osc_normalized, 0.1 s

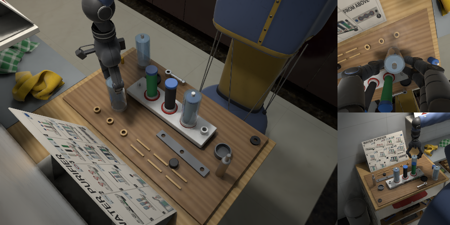R 720 -224 150, -1 0 -100, -50 -87 0, 46, tips 0 -35 176, 15 34 178, -15 34 178. Camera 1069 230 760, -48 -32 -82, -60 80 4

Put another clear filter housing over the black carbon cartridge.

[0.001, 0.000, 0.031, 0.000, 0.000, 0.000, 0.59, 0.000, 0.000, 0.000, 0.000, 0.000, 0.000, 0.000, 0.000, 0.000]
